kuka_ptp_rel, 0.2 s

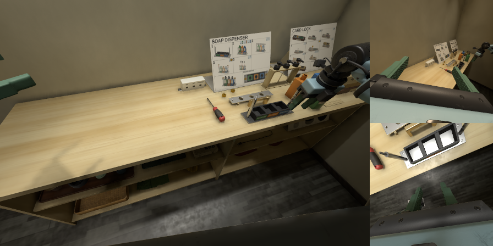R joints 97 67 -64 81 -99 87 12, 551 -508 174, 19 3 -98, 0 -100 -3, 46. L joints 43 51 18 133 -96 56 -9, 474 283 421, 76 -65 -7, -65 -75 -14, 110. Torso joints 424. Base. Head -7 48. Camera 183 -10 550, 66 -8 -74, -13 -99 0

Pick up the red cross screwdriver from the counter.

R: PTP_REL {A1 -0.37, A2 -2.66, A3 0.74, A4 3.02, A5 -2.27, A6 -3.78, A7 4.01}
